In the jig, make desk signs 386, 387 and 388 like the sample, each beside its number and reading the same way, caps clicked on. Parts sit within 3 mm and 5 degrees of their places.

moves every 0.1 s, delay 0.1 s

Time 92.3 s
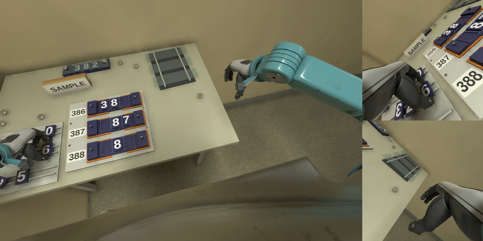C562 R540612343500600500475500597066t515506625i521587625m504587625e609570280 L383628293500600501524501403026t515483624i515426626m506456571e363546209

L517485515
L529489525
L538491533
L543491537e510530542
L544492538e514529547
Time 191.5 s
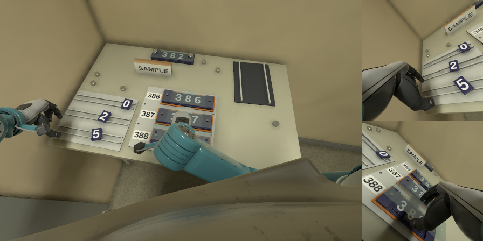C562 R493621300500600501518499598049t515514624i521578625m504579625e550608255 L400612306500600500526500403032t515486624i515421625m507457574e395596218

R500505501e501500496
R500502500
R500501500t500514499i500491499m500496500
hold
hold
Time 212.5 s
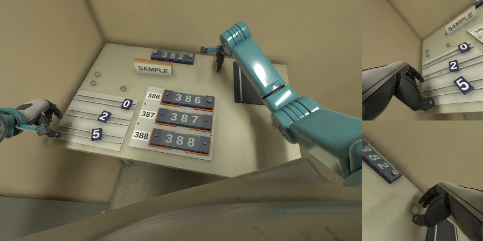C562 R535625384501600501518499598032t515523625i521570625m504570626e566587296 L400613306500600500525500403032t515486624i515421625m507457574e395596218

R500508500
R500505499
hold
hold
hold
R500505504
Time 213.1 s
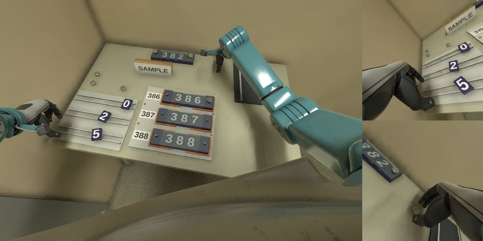C562 R535627384501600502518498598032t515523625i521570625m504570626e566588295 L400613306500600500525500403032t515486624i515421625m507457574e395596218

R501510506
R500511505
R500509502
R500507500
R500506500
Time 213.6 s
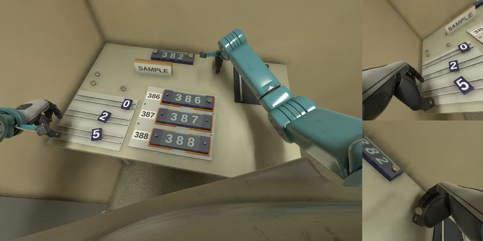C562 R536631386501600502518498598032t515523625i521570625m504570626e564588296 L400613306500600500525500403032t515486624i515421625m507457574e395596218

R500504500
hold
hold
hold
Rt500507500i500496501m500494500
Rt500513500i500490501m500488500
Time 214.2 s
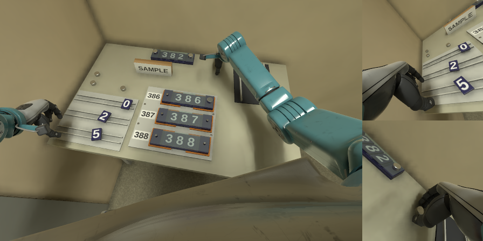C562 R536633386501600502518498598030t515524625i521570625m504569626e564588296 L400613306500600500525500403032t515486624i515421625m507457574e395596218

Ri500489500m500488499
Rt500504499i500497499m500498499
Rt500506497i500499498m500499498
Rt500507497i500499499
R500499500i500497499m501496499
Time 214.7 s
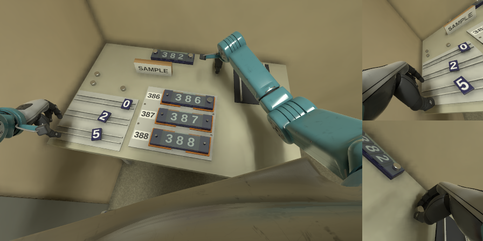C562 R536633386501600502518498598016t515532624i521563625m504563625e564588296 L400613306500600500525500403032t515486624i515421625m507457574e395596218

R500497500t500504499
R500491500
R500483500i500498500
R498479491
R494482476
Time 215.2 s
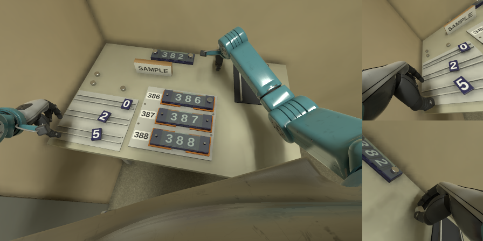C563 R535627385501600502518498598016t515532624i521562625m504563626e566588296 L400613306500600500525500403032t515486624i515421625m507457574e395596218

R490485459
R486485446t500506499
R484485438i499497499
R483487436m500496498e509515472
R483490436t500507498e507513474
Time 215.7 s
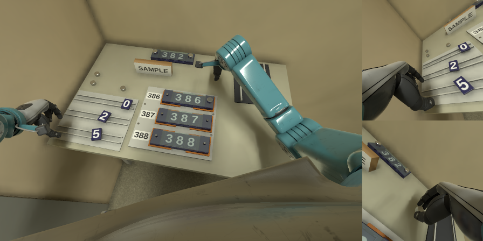C562 R528619357500600503518497598015t515532624i521562625m504563626e571597282 L400613306500600500525500403032t515486624i515421625m507457574e395596218

R483493437
R483496436
R483498436
R485502444
R488507458
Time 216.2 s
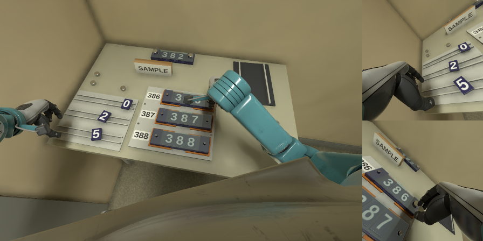C562 R520616325500600503518497598015t515532624i521562625m504563625e571603267 L400612306500600500525500403032t515486624i515421625m507457574e395596218

R493510474
R497510488t500505499i500498500
R499509497t500504499i500499500m500496499
R500506500
R500503500
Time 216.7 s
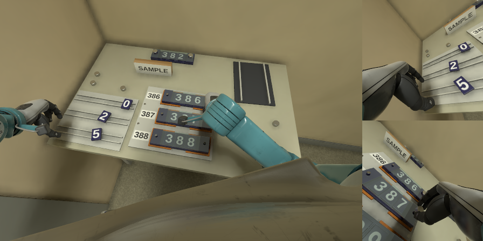C562 R518621318500600502518498598016t515532624i521562625m504563626e572604261 L400612306500600500525500403032t515486624i515421625m507457574e395596218

hold
hold
hold
R499504500
R499508500e504499499
R500509499
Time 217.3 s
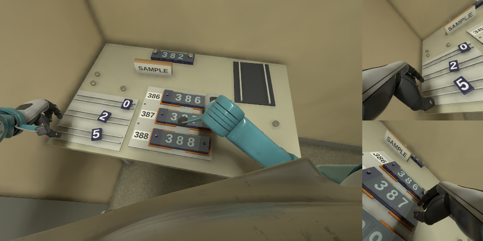C562 R517623318500600502518498598016t515532624i521562625m504563626e572604261 L400613306500600500525500403032t515486624i515421625m507457574e395596218

R501507500
R500504500
R500502501
R500501500
R501500499
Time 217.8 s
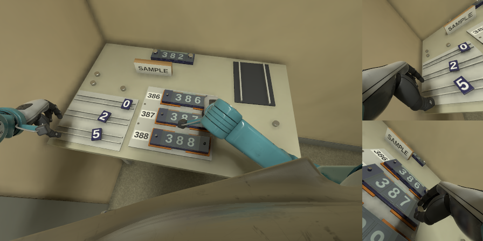C562 R518625318500600502518498598016t515532624i521562625m504563626e573604260 L400613306500600500525500403032t515486624i515421625m507457574e395596218

R500500499
R499500500
R499501500
R500501501
hold
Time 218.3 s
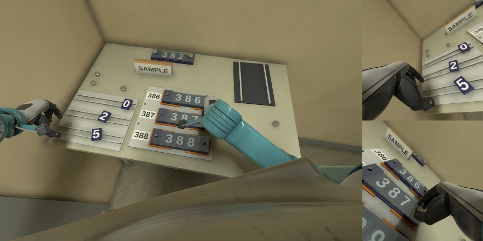C562 R517625318500600502518498598016t515532624i521562625m504563626e573604260 L400613306500600500525500403032t515486624i515421625m507457574e395596218

R500500500
Rt499505499
hold
hold
Rt500502499m500498499
Rt501500500i500501500m500499500
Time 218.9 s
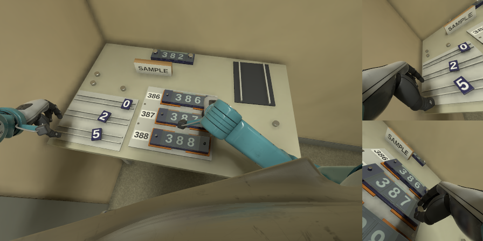C562 R517625318500600502518498598016t515532625i521562625m504563626e573604260 L400613306500600500525500403032t515486624i515421625m507457574e395596218

Rt500499500m500501500
Rt500499500i500502500m500502500
Rt500498500i500503500m500503500
Rt500497500i500503500m500503500
Rt500494500i500505500m500505500
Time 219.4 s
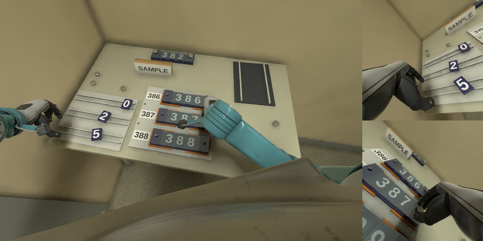C562 R517625318500600502518498598021t515529625i521565625m504565626e573604260 L400613306500600500525500403032t515486624i515421625m507457574e395596218

hold
Rt500497500
hold
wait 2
R500497500
R500492500
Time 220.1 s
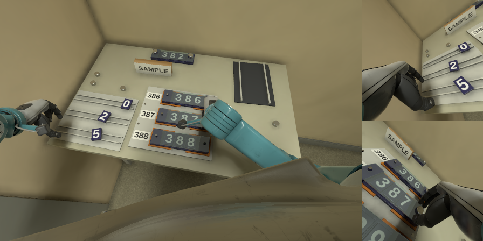C562 R517625318500600502518498598030t515524625i521569625m504569626e573604260 L400613306500600500525500403032t515486624i515421625m507457574e395596218

R502491507
R505494519499500500500
R506500521498500500500
R504504512
R501506503
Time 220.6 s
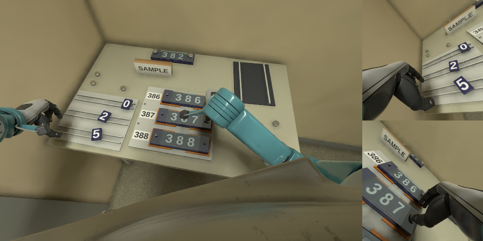C563 R519623324500600500518500598030t515524625i521569625m504570626e572603264 L400613306500600500525500403032t515486624i515421625m507457574e395596218

R501508500
R501509500
R501510500
Rt500503500
hold
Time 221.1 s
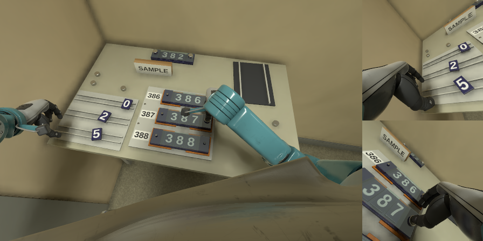C562 R519623325499600500518500598032t515522625i521569625m504570626e572603265 L400613306500600500525500403032t515486624i515421625m507457574e395596218

R501508499
R501504499
R501500500t500504499
R501498500
R498497493
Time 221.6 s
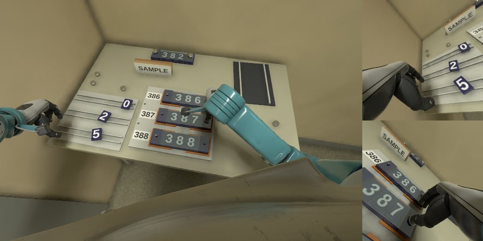C563 R519623324500600499518501598029t515526624i521569625m504570626e572603264 L400613306500600500525500403032t515486624i515421625m507457574e395596218

R495499481t500499500
R494503479e502502490
R497509488
R500510497
R500508500
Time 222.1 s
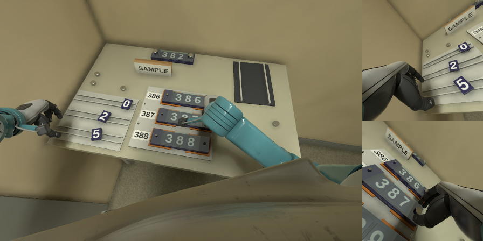C562 R518625318500600500518500598029t515525624i521569625m504570626e573604260 L400613306500600500525500403032t515486624i515421625m507457574e395596218

hold
hold
hold
Rt500504501i500494500m500493500
Rt500510501i500489500m500488500
Rt500511500i500489500
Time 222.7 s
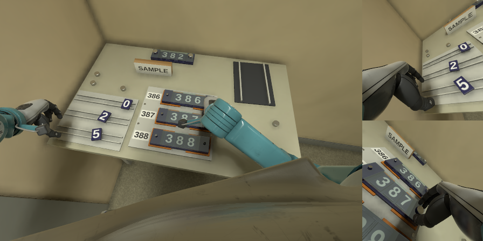C562 R518626318500600500518500598021t515528625i521564626m504564626e573604260 L400613306500600500525500403032t515486624i515421625m507457574e395596218

Rt500504499i500497499m500498499
R500501500t501505498i500499499m500500498
Ri500499498
Rt501509498i500494499m501494499
R500498500
R500497500
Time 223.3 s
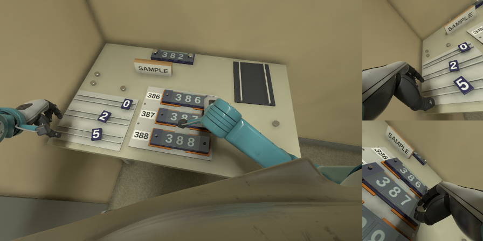C562 R518626318500600500518500598015t515531624i521561625m504562626e573604260 L400613306500600500525500403032t515486624i515421625m507457574e395596218

R500497501m500495498
Rt500509498
R500499500
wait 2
R500501500
R500503500
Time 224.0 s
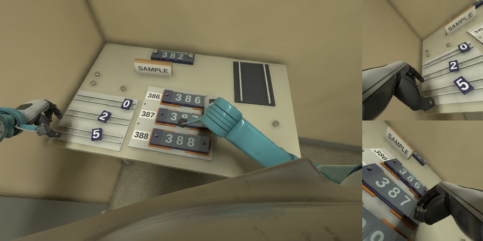C562 R518625318500600500518500598015t515531625i522560626m504561626e573604260 L400613306500600500525500403032t515486624i515421625m507457574e395596218

R500503500
hold
R500501500
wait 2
Rt500505499i500498499m500498499
R500500500t500499500i500499500m500499500
Ri500501500m500501500
Rt500498500i500502500m500502500
Rt500498500i500503500m500503500
Rt500497500i500503500m500503500
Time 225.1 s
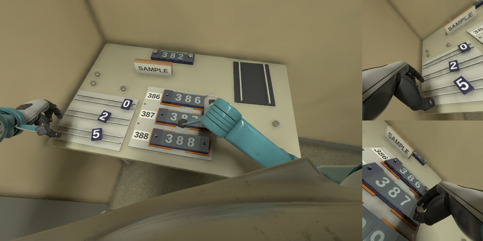C562 R518626318500600500518500598019t515528625i522562626m504563626e573604260 L400613306500600500525500403032t515486624i515421625m507457574e395596218

Rt500493500i500508500m500507500
Rt500493499
Rt500494499i499504500
Rt500500499
Rt500502500m500500499
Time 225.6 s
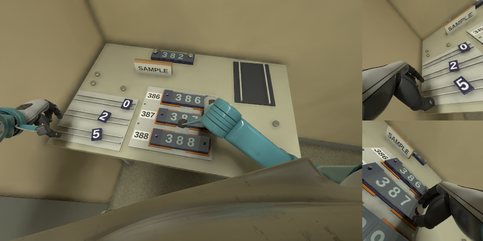C562 R518626318500600500518500598032t515522624i521569626m504569626e573604260 L400613306500600500525500403032t515486624i515421625m507457574e395596218

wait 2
R500499500t500501500
R501493500
R501483500
R505479506500497500500
R513482515500492500500
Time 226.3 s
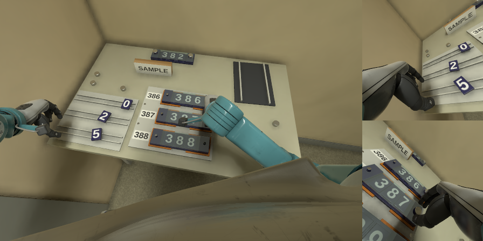C562 R518621318500600500517500598030t515524624i521569626m504569625e572604263 L400613306500600500525500403032t515486624i515421625m507457574e395596218

R523485524500488500500
R531485531499484500500
R535486535499482500500e542476516
R536488537500481501500
R531492533501483501500
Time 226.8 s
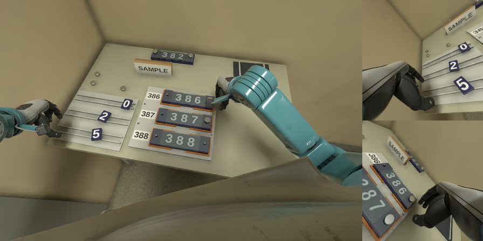C562 R532614333501600500491501600030t515524624i521569626m504569625e591594270 L400613306500600500525500403032t515486624i515421625m507457574e395596218

R523497524501488501500
R514501514500493501500
R506501506500497500500
hold
R500500500
